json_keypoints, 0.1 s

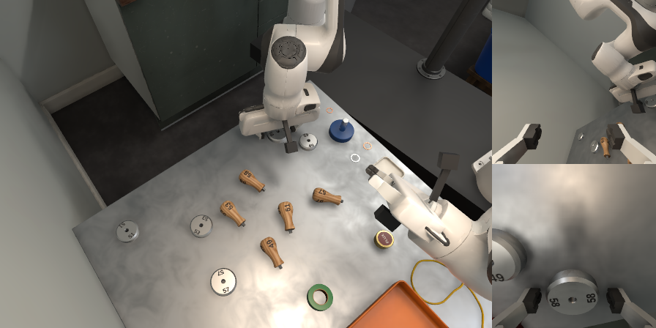R 399 -153 16, 0 -1 -100, 87 -50 0, 76. L 480 124 256, 11 -97 22, -61 -24 -76, 76. Camera 823 163 796, -33 -34 -88, -71 70 0
{"right": {"points": [399.7, -152.5, 136.4, 357.8, -129.2, 16.3, 440.9, -177.3, 16.5]}, "left": {"points": [466.9, 240.6, 229.4, 450.3, 112.8, 219.5, 508.9, 135.6, 292.0]}}

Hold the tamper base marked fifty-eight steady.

{"right": {"points": [399.3, -152.4, 135.6, 374.8, -139.1, 15.6, 423.3, -167.1, 15.6]}, "left": {"points": [457.4, 244.4, 216.9, 446.4, 115.7, 221.1, 504.3, 148.8, 290.1]}}
